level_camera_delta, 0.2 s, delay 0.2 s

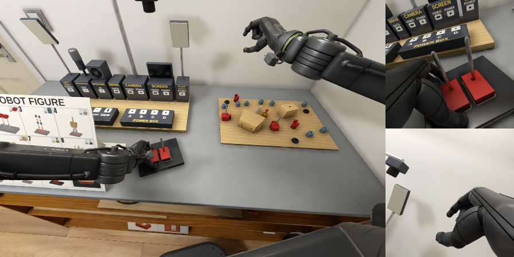R 158 168 496, -44 59 68, -8 -78 63, 18, tips 13 18 105, 13 61 105, 5 37 63, -8 33 55, -18 33 50. L -145 485 299, 38 92 14, 32 1 -95, 40, tips 13 -2 104, 13 -72 105, 5 -38 53, -9 -36 47, -18 -35 43. Base. Head -12 48. Camera 1345, 0 74 67, 100 0 0

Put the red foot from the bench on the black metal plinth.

R529521506493509501499t500500500i500500501m500500500r500500500l499500500 L500476500500500500498t499498500i500500500m500500501r500501501l500500500 B500500500
